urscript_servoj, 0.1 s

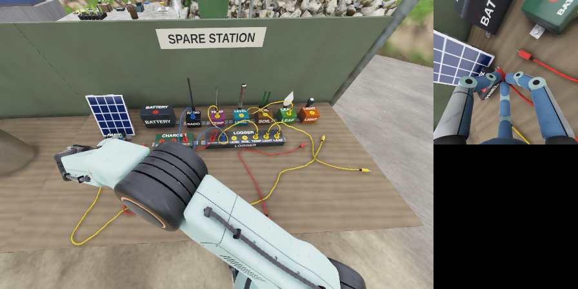R joints -64 50 64 -67 53 -83, 444 588 59, 72 5 -69, -69 -4 -72, 8, tips 0 -18 146, 9 2 144, -8 3 144. Torso joints 141. Base. Head -3 54. Camera 58 206 581, 58 -3 -81, -5 -100 0
servoj([-1.1116, 0.8713, 1.1220, -1.1648, 0.9234, -1.4489])
rq_move(241)
set_thumb([0.000, -0.018, 0.146])
set_index([0.009, 0.002, 0.144])
set_middle([-0.008, 0.003, 0.144])
set_torso([0.141])
set_base([0.000, 0.000, 0.0000])
set_head([-0.0502, 0.9492])

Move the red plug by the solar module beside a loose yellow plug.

servoj([-1.1661, 0.8598, 1.0283, -1.0808, 1.1518, -1.4111])
rq_move(255)
set_index([0.001, 0.002, 0.140])
set_middle([0.001, 0.002, 0.140])
set_base([0.000, 0.000, 0.0002])
set_head([-0.0517, 0.9469])
